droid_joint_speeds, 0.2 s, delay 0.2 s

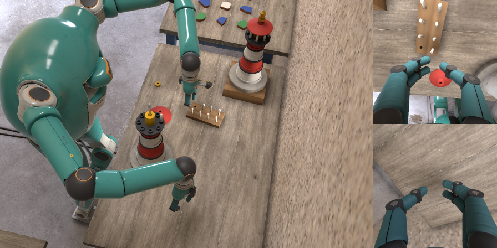R joints 87 68 -80 86 94 -78 -31, 530 -307 133, 0 0 -100, 37 93 0, 30, tips 0 -24 145, 12 23 146, -12 23 147. L joints 98 55 -90 106 -91 75 -19, 456 145 122, 3 6 -100, -1 -100 -6, 18, tips 0 18 146, 12 -17 147, -12 -17 146. Torso joints 467. Base. Camera 633 -941 1504, -10 57 -82, 97 23 4

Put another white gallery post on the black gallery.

[0.00, 0.00, 0.00, 0.00, 0.00, 0.00, 0.00, 0.77, 0.000, 0.000, 0.000, 0.000, 0.000, 0.000, 0.000, 0.000, 0.000, -0.10, -0.04, -0.04, -0.08, -0.09, -0.08, -0.03, 0.86, 0.000, 0.000, 0.000, 0.000, 0.000, 0.000, 0.000, 0.000, 0.000, 0.000, 0.000, 0.000, 0.00]
